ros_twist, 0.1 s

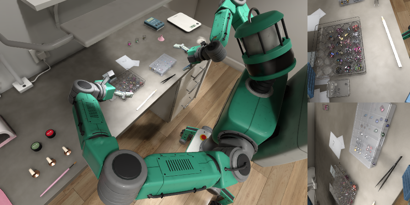R 422 -140 116, 78 -8 -62, -61 7 -79, 116. L 542 208 128, -8 -82 -57, -100 10 0, 116. Base. Camera 164 592 749, 27 -52 -81, -84 -53 6

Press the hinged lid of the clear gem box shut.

finished: true
